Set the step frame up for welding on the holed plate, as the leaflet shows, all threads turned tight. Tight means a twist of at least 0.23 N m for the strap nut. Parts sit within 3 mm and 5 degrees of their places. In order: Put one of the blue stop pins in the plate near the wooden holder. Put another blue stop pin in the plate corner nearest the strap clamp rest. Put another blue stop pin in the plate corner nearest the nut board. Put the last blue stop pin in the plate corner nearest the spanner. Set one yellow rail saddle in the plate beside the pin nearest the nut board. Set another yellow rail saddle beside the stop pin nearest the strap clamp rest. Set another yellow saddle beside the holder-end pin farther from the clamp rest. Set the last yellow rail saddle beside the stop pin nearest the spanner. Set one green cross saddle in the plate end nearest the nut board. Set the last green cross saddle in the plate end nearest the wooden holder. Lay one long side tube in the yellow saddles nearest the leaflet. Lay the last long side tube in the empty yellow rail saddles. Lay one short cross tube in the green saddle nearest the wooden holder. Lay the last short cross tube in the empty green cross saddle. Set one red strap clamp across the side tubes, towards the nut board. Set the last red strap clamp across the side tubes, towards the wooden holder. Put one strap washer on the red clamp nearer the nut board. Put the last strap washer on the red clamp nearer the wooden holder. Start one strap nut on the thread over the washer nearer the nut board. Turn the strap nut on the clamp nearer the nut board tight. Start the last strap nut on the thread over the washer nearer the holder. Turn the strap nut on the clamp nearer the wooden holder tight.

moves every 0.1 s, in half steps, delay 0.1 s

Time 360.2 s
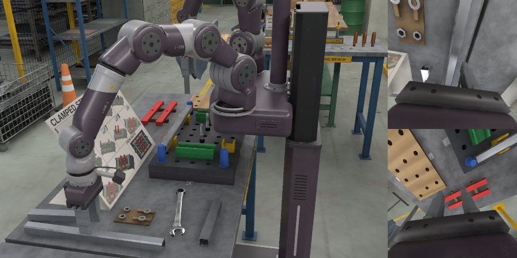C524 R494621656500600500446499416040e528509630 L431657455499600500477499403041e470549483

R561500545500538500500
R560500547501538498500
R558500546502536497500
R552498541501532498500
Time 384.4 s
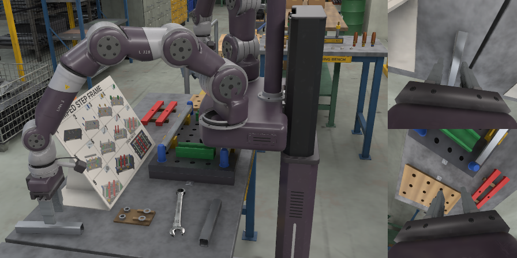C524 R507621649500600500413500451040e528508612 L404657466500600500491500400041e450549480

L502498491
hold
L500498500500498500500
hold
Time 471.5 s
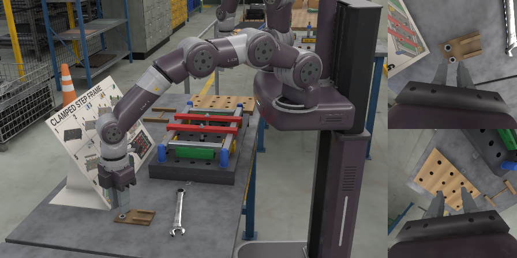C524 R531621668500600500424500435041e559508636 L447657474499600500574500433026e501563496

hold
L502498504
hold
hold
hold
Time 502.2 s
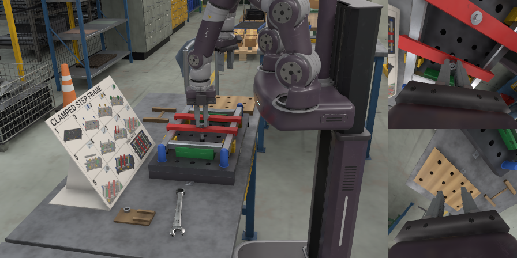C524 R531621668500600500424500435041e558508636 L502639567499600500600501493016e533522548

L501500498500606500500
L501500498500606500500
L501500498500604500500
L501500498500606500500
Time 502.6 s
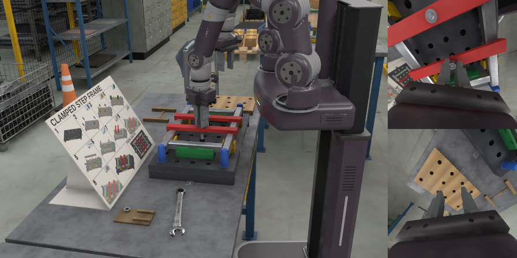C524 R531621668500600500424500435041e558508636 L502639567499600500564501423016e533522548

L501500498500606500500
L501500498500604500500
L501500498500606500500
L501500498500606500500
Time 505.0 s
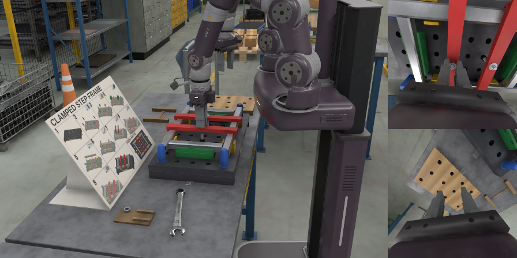C524 R531621668500600500424500435041e558508636 L502639567499600500533500594016e533522548

hold
hold
L501500498500490500500
L501500498500452500500
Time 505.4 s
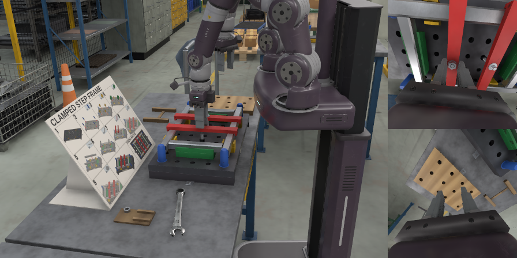C524 R531621668500600500424500435041e558508636 L502639567499600500533500595027e533522548

L501500498500414500500
L501498498502396501500
L501498498500394500500
L502498497500394500500
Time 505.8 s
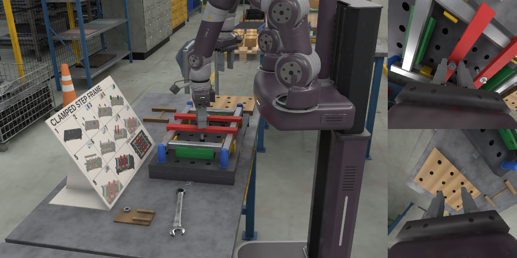C524 R531621668500600500424500435041e558508636 L502639567499600500479499598027e533522548

L501500498500394500500
L501500498500394500500
L501498498500396500500
L501498498500394500500
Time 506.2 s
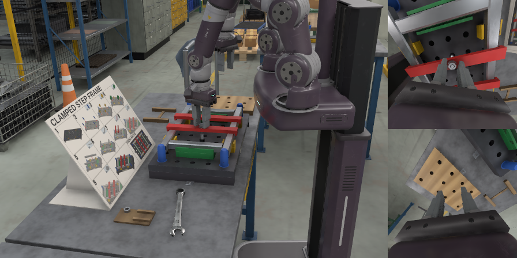C524 R531621668500600500424500435041e558508636 L502639567499600500414499552027e532522548

L501498498500394500500
L501498498500394500500
L501500498500396500500
L501500498500394500500
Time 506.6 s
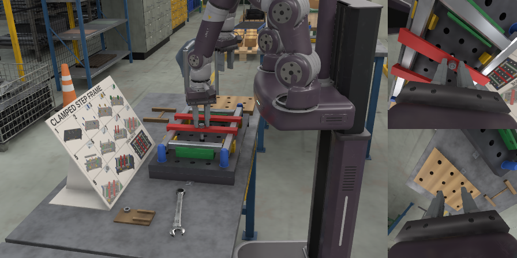C524 R531621668500600500424500435041e558508636 L502639567499600500403499474027e533522548

L501498498500394500500
L501498498502394501500
L501498498502394501500
L501500498500394500500
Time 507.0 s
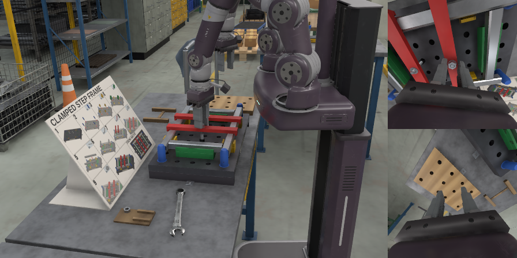C524 R531621668500600500424500435041e558508636 L502639567499600500451500413027e533522548

L501500498501394498500
L501498498501394498500
L501498498500394500500
L503498500500394500500
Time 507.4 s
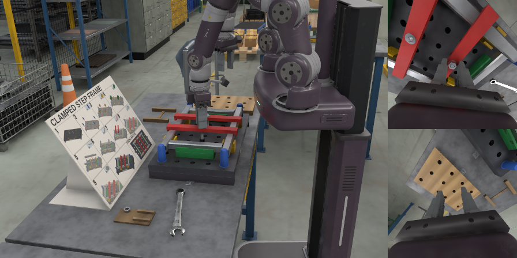C524 R531621668500600500424500435041e558508636 L502639567500600500530500404027e532522548

L504500498502394501500
L501500498502394501500
L501498498500394500500
L501498498500396500500
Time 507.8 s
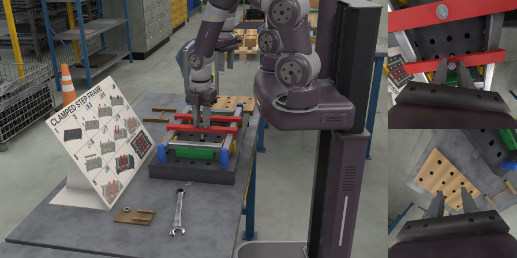C524 R531621668500600500424500435041e558508636 L502639567499600501589501455027e533522548

L501498498500406500500
L501498498500444500500
L501500498500482500500
L501500498
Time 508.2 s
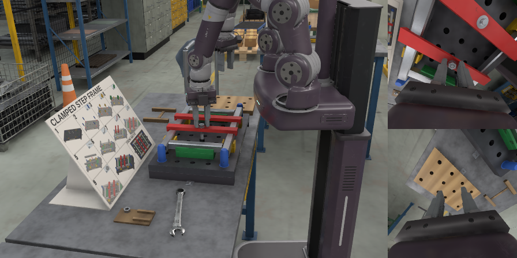C524 R531621668500600500424500435041e558508636 L502639567499600500598501517027e533522548

L501498498500500500486
hold
hold
hold
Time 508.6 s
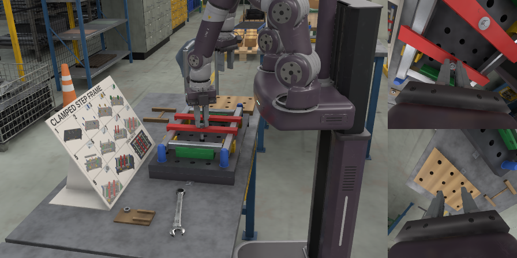C524 R531621668500600500424500435041e558508636 L502639567499600500598501519016e532522548

L501500498500510500492
L501500498500550500492
L501500498500588500492
L501500498500604500500
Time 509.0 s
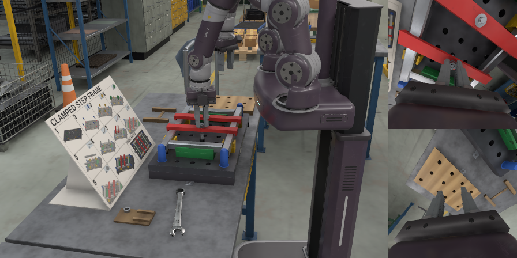C524 R531621668500600500424500435041e558508636 L502639567499600500600501503016e532522548

L501500498500604500500
L501500498500604500500
L501500498500606500500
L501500498500606500500
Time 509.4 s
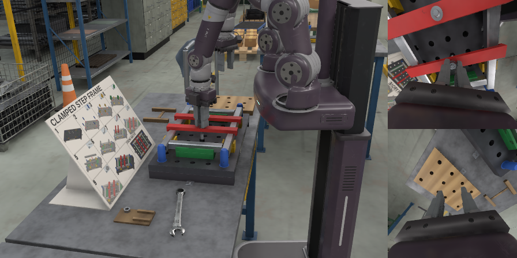C524 R531621668500600500424500435041e558508636 L502639567499600500572500431016e532522549

L501500498500606500500
L501500498500606500500
L501500498500606500500
L501500498500604500500
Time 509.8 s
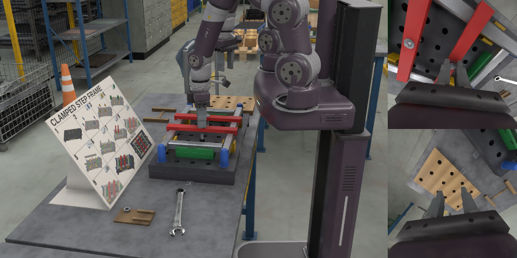C524 R531621668500600500424500435041e558508636 L502639567499600500499500400016e532522549

L501500498500604500500
L501500498500606500500
L501500498500608500500
L501500498500606500500
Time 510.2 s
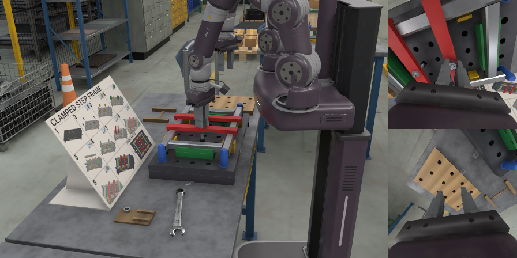C524 R531621668500600500424500435041e558508636 L502639567499600500428500431016e532522549

L501500498500606500500
L501500498500606500500
L501500498500606500500
L501498498500492500500
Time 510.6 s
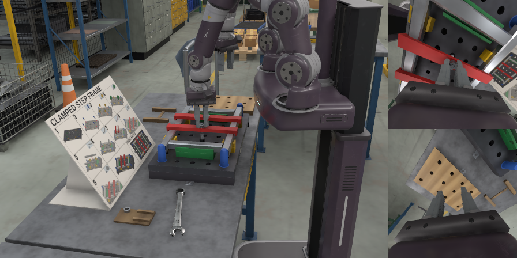C524 R531621668500600500424500435041e558508636 L502639567499600500400499503016e532522549

hold
hold
hold
hold
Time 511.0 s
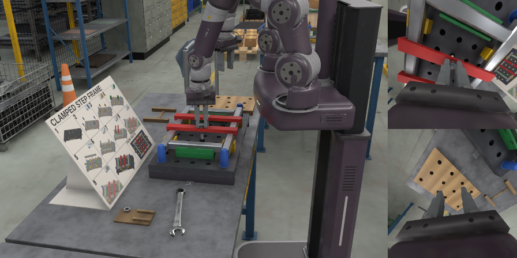C524 R531621668500600500424500435041e558508636 L502639567499600500400499501016e532522549

L501498498500510500500
L501498498500524500500
L501498498500532500500
L501498498500534500500
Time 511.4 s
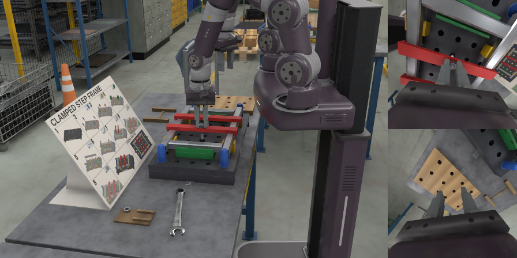C524 R531621668500600500424500435041e558508636 L502639567500600500401500511016e532522549

L501498498500534500500
L501498498500532500500
L501498498502522501500
hold
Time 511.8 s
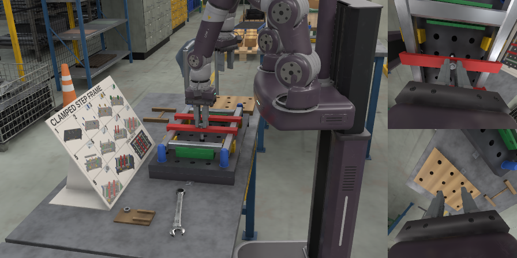C524 R531621668500600500424500435041e558508636 L502639567500600500405500531016e532522549

hold
L501498498500504500510
hold
hold
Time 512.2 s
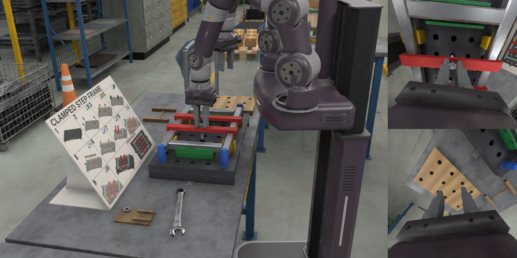C524 R531621668500600500424500435041e558508636 L502639567499600500405499532018e532522548

hold
hold
hold
L501490498
L501476498
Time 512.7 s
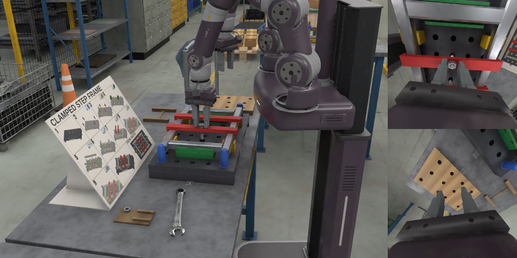C524 R531621668500600500424500435041e558508636 L502639567500600500406499534026e532522548

L498458493500498500500
L491448486502492501500
L474464468501482498500
L457486448501472498500
